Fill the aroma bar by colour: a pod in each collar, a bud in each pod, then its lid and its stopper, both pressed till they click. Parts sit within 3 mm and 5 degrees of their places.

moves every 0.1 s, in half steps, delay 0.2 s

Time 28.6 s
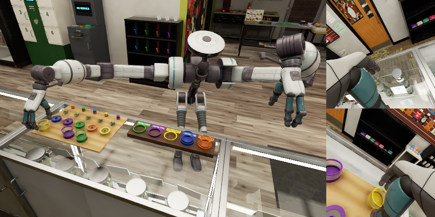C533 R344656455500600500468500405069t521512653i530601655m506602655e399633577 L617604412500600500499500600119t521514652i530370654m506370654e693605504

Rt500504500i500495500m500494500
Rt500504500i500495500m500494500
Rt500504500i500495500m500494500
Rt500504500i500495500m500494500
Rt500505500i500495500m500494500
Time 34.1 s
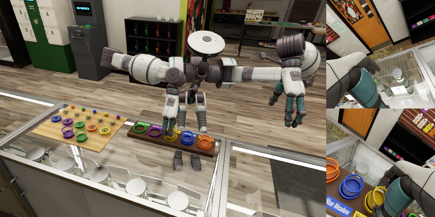C533 R512650437500600500468500405046t521522653i530588655m506587655e426595531 L617604412500600500499500600119t521514652i530370654m506370654e693605504

R500512500
R500506500
hold
hold
hold
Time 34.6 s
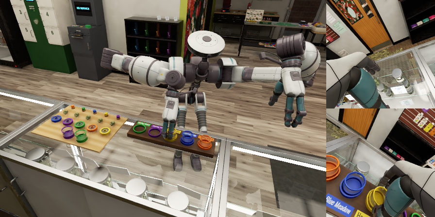C533 R512653437500600500468500405046t521522653i530589655m506587655e425596530 L617604412500600500499500600119t521514652i530370654m506370654e693605504

Rt501510499i499493499m500497499
R500500500t501500500i500500501m500499500
Rt500499500i500501500m500501500
hold
R500500500t499500500i500501499m500501500
R500498500t500499500i500501500m500501500
R498488499t500496500i500505500m500506500
R496476500t500493500i500509500m500512500
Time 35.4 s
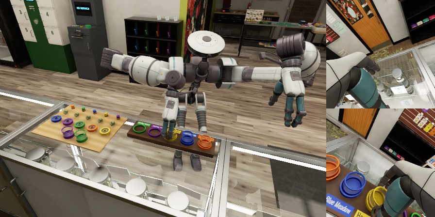C533 R512653437500600500468500405050t522519654i530590655m505588655e426596530 L617604412500600500499500600119t521514652i530370654m506370654e693605504

R484462501t500492500i500511500m500513500
R468458502t500491500i500511500m500513500e484502523
R436466504t500491500i500511500m500511500e467518539
R411482505e454534551
R390496506t500497500e446544563
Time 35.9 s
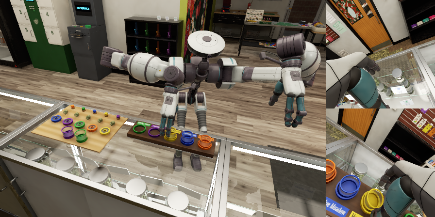C533 R510648437500600500468500405068t521512654i530600655m505601655e424595533 L617605412500600500499500600119t521514652i530370654m506370654e693605504

R385502507e448552564
R383504507t500501500
R386504506
R386504506
R383506507
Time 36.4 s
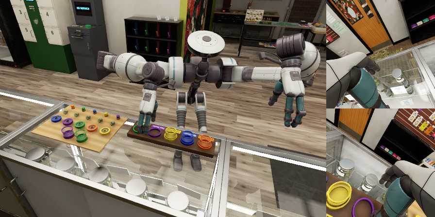C533 R483644439501600500468500405084t521505654i530609655m505610655e412606548 L617605412500600500499500600119t521514652i530370654m506370654e693605504

R383506507
R383504507
R386504506
R386504506e481546542
R384504505
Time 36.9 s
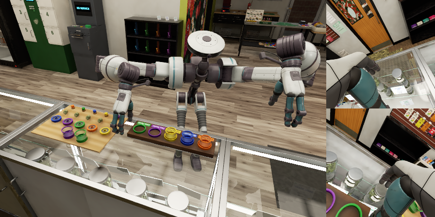C533 R453645440501600500468500405083t521506654i530610655m505610655e404617563 L617604412500600500499500600119t521514652i530370654m506370654e693605504

R383506507
R384504505
R385506507
R384504505
R383506507
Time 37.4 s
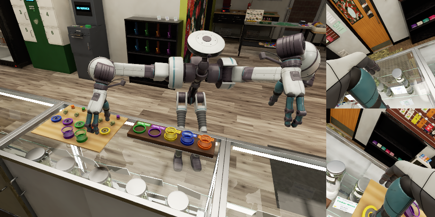C533 R424646441501600500468500405083t521506654i530610655m505610655e400627572 L617604412500600500499500600119t521514652i530370654m506370654e693605504

R386504506
R387504507
R402502505
R418504504
R438504503
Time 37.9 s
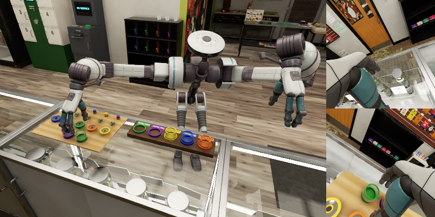C533 R397647442500600500468500405083t521506654i530610655m505610655e399630576 L617604412500600500499500600119t521514652i530370654m506370654e693605504

R456502503
R478500500
hold
R500500500
hold
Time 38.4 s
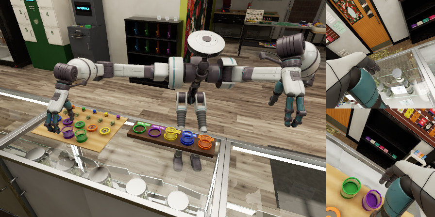C533 R380648443500600500468500405083t521506654i530610655m505610655e399630576 L617604412500600500499500600119t521514652i530370654m506370654e693605504

hold
R505508498t500502500i499497500m501496500
R513520497t500503500i499496500m501495500
R513530497t500503500i500496500
R508534497t500503500i500496500m500495500
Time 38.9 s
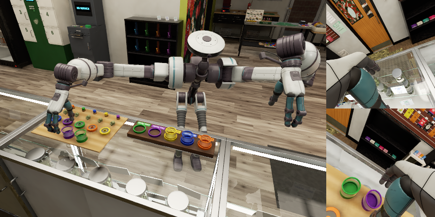C533 R380648443500600500468500405083t521506654i530609655m505609655e399630576 L617604412500600500499500600119t521514652i530370654m506370654e693605504

R503532499t500503500i500496500m500495500
R502528501t500503500i500495500m500494500
R502518501t500503500i500496500m500494500
R500510500t500503500i500495500m500494500
R500504500t500503500i500495500m500494500
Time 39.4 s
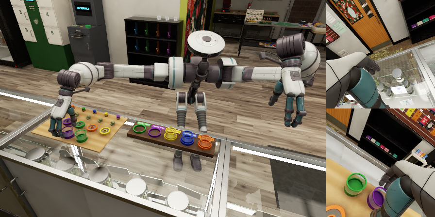C533 R382657442500600500468500405070t521511654i530602655m506600655e399633577 L617604412500600500499500600119t521514652i530370654m506370654e693605504

Rt500504500i500495500m500494500
Rt500504500i500495500m500494500
Rt500504500i500494500m500494500
Rt500505500i500494500m500494500
Rt500505500i500494500m500494500
